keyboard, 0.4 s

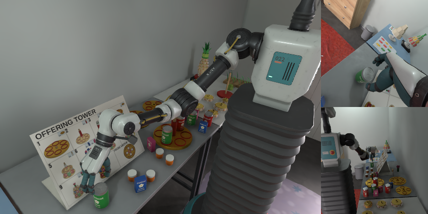R -178 604 491, 0 100 0, -48 0 -88, 67, tips 15 6 124, 24 88 125, 6 88 125, -10 40 66, -21 39 60. Base. Camera 721, 3 50 86, 100 -6 0

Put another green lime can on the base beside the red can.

> f33 s1
